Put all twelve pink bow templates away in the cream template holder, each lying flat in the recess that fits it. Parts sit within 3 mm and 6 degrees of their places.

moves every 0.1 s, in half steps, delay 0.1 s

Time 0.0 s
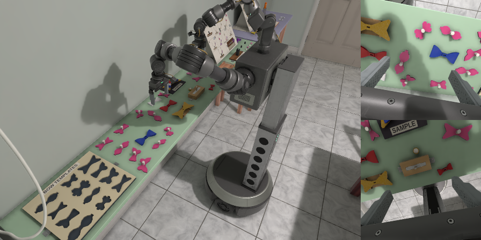C542 R533696623500600500559500581110e597602637 L472706525500600500441500419110e510621477

hold
R500496500 L500496500
R500484500e500486500 L500484500e500486500
R500470500e500468500 L500470500e500468500
R502456500e500456500 L502456500e500456500
R502448500e504454500 L502446500e502452500
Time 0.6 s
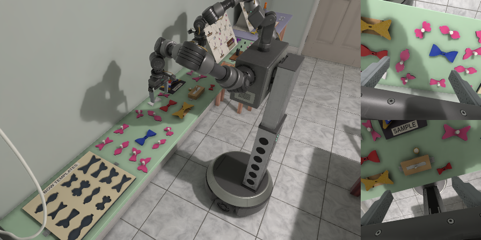C542 R533692623500600500559500581110e597599637 L472701525500600500441500419110e511617477

R502448500e504454500 L502446500e504454502
R500454500e502456500 L500454500e502456502
R500460502e500458500 L500460500e498458500
R498456502e500456500 L500458502e500456500
R500458500e500458500 L500460500e500458500
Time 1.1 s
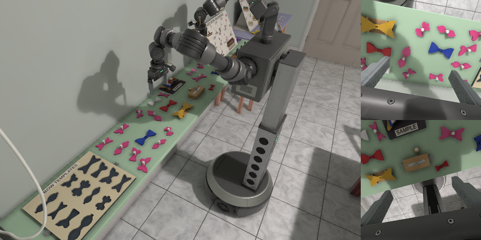C542 R533679623500600500559500581110e597587637 L472688525500600500441500419110e511605477

R502456500e500458500 L502458500e500458500
R502460500e500458500 L502458500e498460500
R500458500e500458500 L502456500e500458500
R500462500e498460500 L500462500e498460500
R500470500e494462502 L500472500e494464498
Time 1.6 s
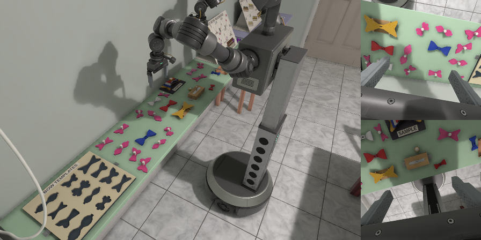C542 R533667623500600500559500581110e597574637 L472676525500600500441500419110e511592477

L500488500
hold
hold
hold
hold
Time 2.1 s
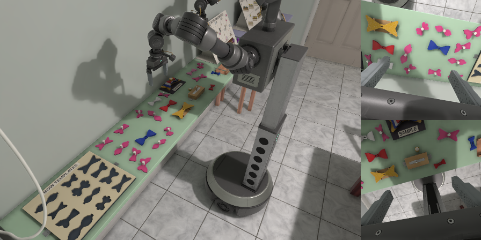C542 R533666623500600500559500581110e596571637 L472675525500600500441500419110e510590477

hold
hold
L500498494
L497498486502498502500
L497500476502496502500
L498500466502494502500e513504475
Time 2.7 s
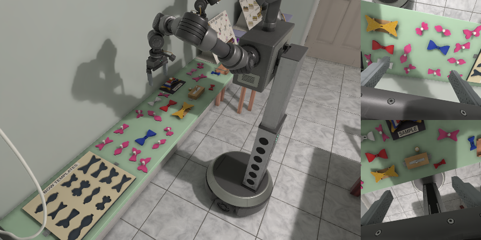C542 R533666624500600500559500581110e597571637 L472675523499600501442500419110e511590475

L498500460504494502500e518504469
L498504456504494502500e520510461
L499508450504492502500e522518457
L501512446506492502500e525522451
L503516444506492502500e525528447
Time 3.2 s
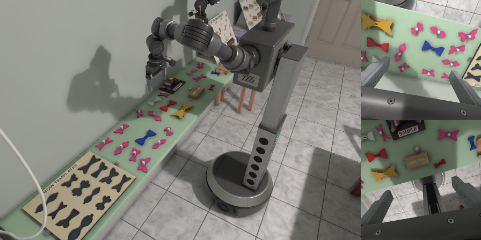C542 R533666623500600500559500581110e596571637 L471676513498600504447502415110e515593466

L507522446508494500500e525534447
L511530447510494499500e525542445
L513538451510496499500e525548445
L516546457510498497500
L518554467512500495500
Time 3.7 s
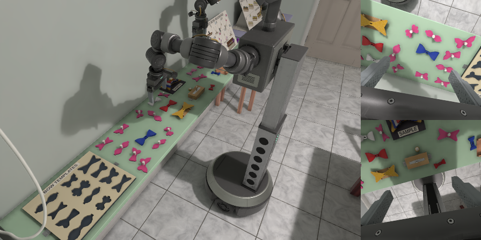C542 R533665623500600500559500581110e596571637 L473684497498599513451511413110e523606448

L521560479512502495500
L522564491512504495500e506574464
L522568505514508493500e498584468
L523570519514512493500e491584478
L522568531512516495500e485578489
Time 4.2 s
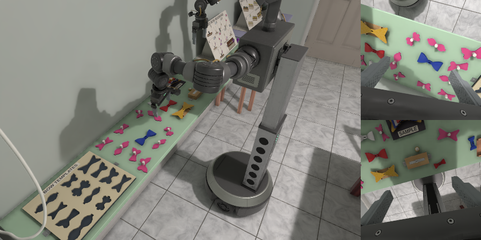C542 R533665623500600500559500581110e597571637 L478699494503597524450522417110e524622440

L520566543512520495500e478580497
L519562555512524495500e468580508
L518558563510528497500e461570518
L516548567508530500500e459556526
L516542571506532502500e454554535
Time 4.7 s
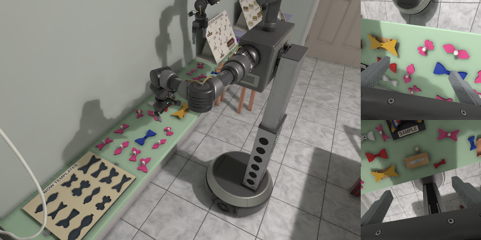C542 R533665623500600500559500581110e597571637 L483716505513594533436533431110e518642440

L514534571504534502500e452548539
L510526570502536506500e448534545
L506518568500538508500e447516551
L503512562498536508500e447502553
L501506554497536510500e453496553
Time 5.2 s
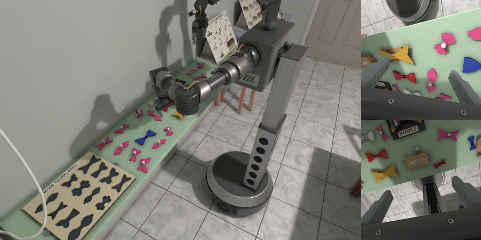C542 R533665623500600500559500581110e596571637 L487725524520593531416533456110e505652452

L497502546495534512500e455490553
L494496538493534512500e461482552
L490492533491532515500e463474552
L487488525491530515500e469468546
L485486519489528515500e473464546
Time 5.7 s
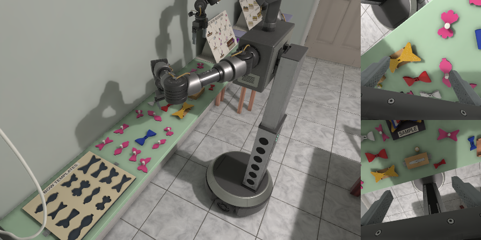C542 R533665623500600500559500581110e596571637 L485724536517597518403520486110e493647468

L483486513489524515500e478466543
L482484509489520515500e482464537
L482482505491518513500e488464531
L482482503491516511500e490466529
L484484499491514511500e493468522
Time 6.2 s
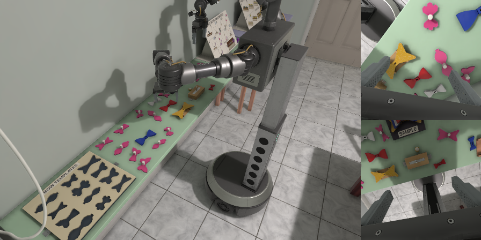C542 R533666623500600500559500581110e596571637 L480721539507600507400507505110e488638478

L484484499492512508500e495472520
L488488499494510508500e497480516
L492490498494506506500e497488512
L496494498e498490508
L498496500
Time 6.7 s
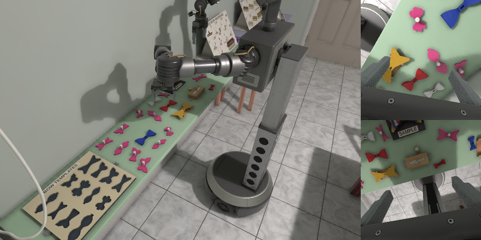C542 R533665623500600500559500581110e597571637 L477717539500600501401500513110e488633481

hold
L500500500
hold
hold
B500500498
B499500493
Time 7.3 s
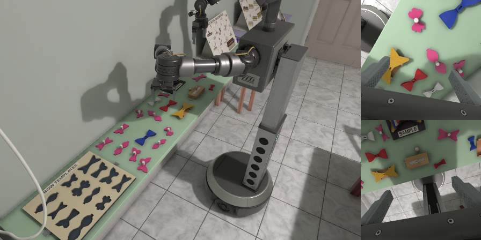C542 R533665623500600500559500581110e597571637 L477717539500600500401500513110e488633482

B498500486
B497500479
L502498504 B497500472
B496500466
R502500504 B495500459
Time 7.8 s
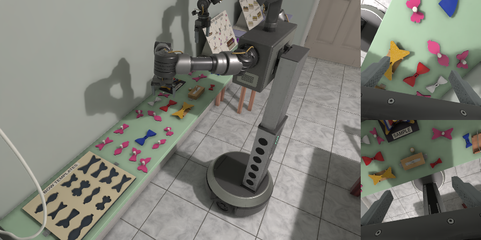C542 R538665629500600500564500577110e602571638 L477717548500600500402500520110e484633489

B494500453
L502500500500502500500 B493500447
L502500502 B493500442
B492500436
B492501432
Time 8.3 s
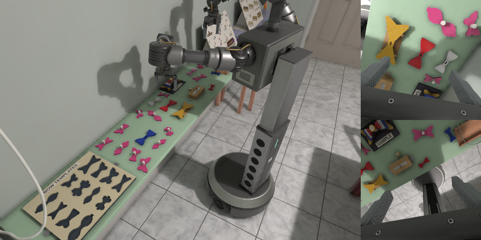C542 R556665642500600500577500563110e619571639 L480717575500600500408500539110e477633513

B491501428
B491501426
R502498500 L500498500 B490501421
L502498500 B490501419
B489501416
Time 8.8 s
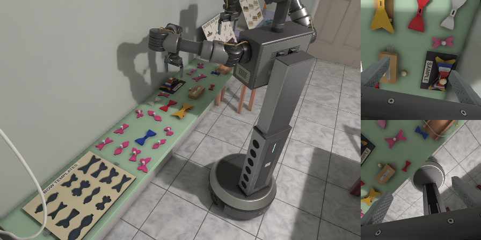C542 R588665656500600500593500537110e650571634 L496717615501600500424500565110e474632561

B489501415
R502500498 B489501414
B489501414
B489501413
B489501412
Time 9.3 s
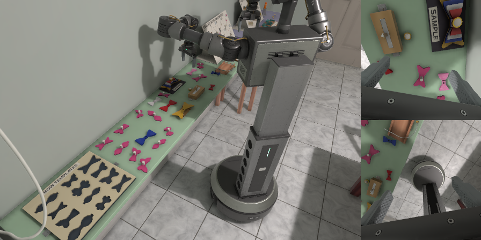C542 R625665659500600500600500506110e676571618 L524717649500600500448500586110e487632605

B490501416
B490501417
B490501419
B490501423
B491501425
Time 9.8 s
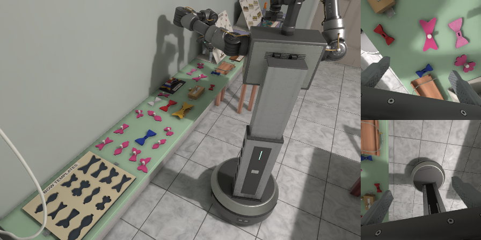C542 R656665652500600500598500479110e693571602 L556717670500600500473500596110e506632635

B491501429
B492501432
B492501437
B493501442
B494501449
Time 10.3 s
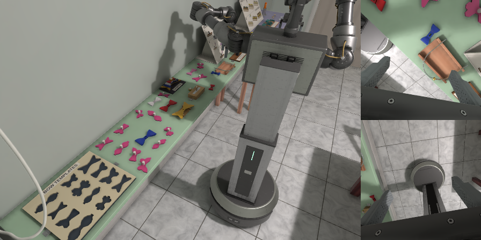C542 R682665639500600500589500455110e705571580 L590717681500600500498500600110e533632660

B495501455
L496500500 B495501461
R498500502 B496501468
B497501474
B498500480
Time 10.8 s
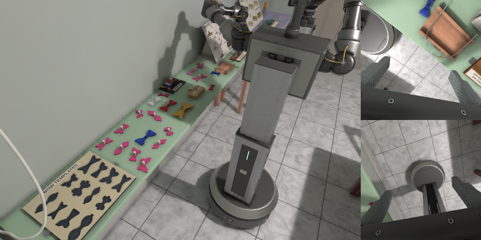C542 R695665628500600500582500442110e709571565 L610717684500600500513500599110e552633672

R498500500 B498500487
L498500500 B499500494
hold
hold
hold
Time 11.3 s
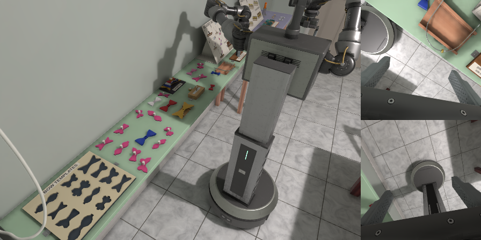C542 R698665626500600500580500440110e710571562 L614717684500600500516500599110e557633674

hold
hold
hold
hold
hold
L492510496500500500460e492496496
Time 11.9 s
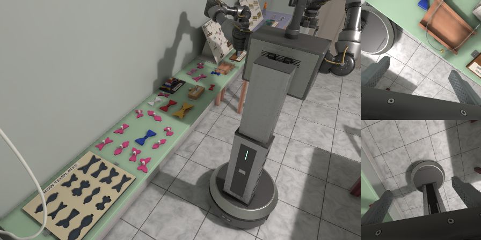C542 R698665626500600500580500440110e710571562 L614717684500600500516500599110e557633674

L480522495500498500460e484496493
L462536494500496500460
L444546495500492500460
L424554504500488500460
L415552515500488500469
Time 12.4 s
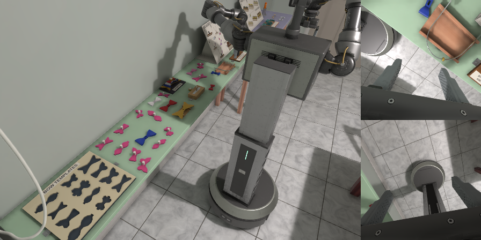C542 R698665626500600500580500440110e710571562 L607724683500600500513500599063e551635672

L409546525500488500500
L410538535500488500500
L410532543500488500500
L413526547502488500500
L413522551502488502500
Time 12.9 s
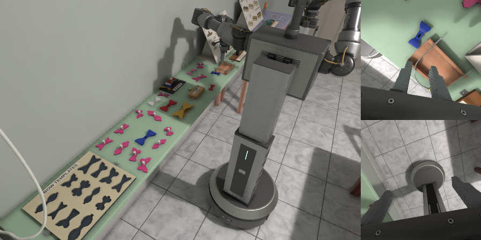C542 R698665626500600500580500440110e710571562 L582736692501600499501501600032e533645662

L415518557502490502500
L417516561500490500500
L419516563500490500500
L421518565502490502500
L427524564502492502500
